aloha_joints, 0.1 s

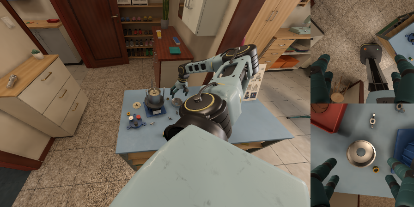R joints 57 104 -94 83 104 -53 -74, 263 -648 120, 3 -1 -100, 67 74 1, 91, tips 19 -54 131, 19 53 131, -19 54 131, -19 -54 131. L joints 153 30 -128 82 -40 101 -51, 441 181 560, 0 0 -100, 0 -100 0, 112, tips 19 66 131, 19 -66 131, -19 -66 131, -19 66 131. Torso joints 800. Base. Head -57 50. Camera 95 -67 696, 35 -54 -77, -83 -55 0
[2.678, 0.521, -2.227, 1.432, -0.690, 1.757, -0.899, 1.00, 0.019, 0.066, 0.131, 0.019, -0.066, 0.131, -0.019, -0.066, 0.131, -0.019, 0.066, 0.131, 0.988, 1.813, -1.636, 1.447, 1.823, -0.932, -1.287, 0.82, 0.019, -0.054, 0.131, 0.019, 0.053, 0.131, -0.019, 0.054, 0.131, -0.019, -0.054, 0.131, 0.800, 0.000, 0.000, 0.000, -0.988, 0.870]

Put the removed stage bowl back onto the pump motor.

[2.679, 0.522, -2.227, 1.433, -0.690, 1.758, -0.898, 1.00, 0.019, 0.066, 0.131, 0.019, -0.066, 0.131, -0.019, -0.066, 0.131, -0.019, 0.066, 0.131, 0.943, 1.675, -1.725, 1.301, 1.904, -0.848, -1.339, 0.82, 0.019, -0.054, 0.131, 0.019, 0.054, 0.131, -0.019, 0.054, 0.132, -0.019, -0.054, 0.131, 0.800, 0.000, 0.000, 0.000, -0.988, 0.870]
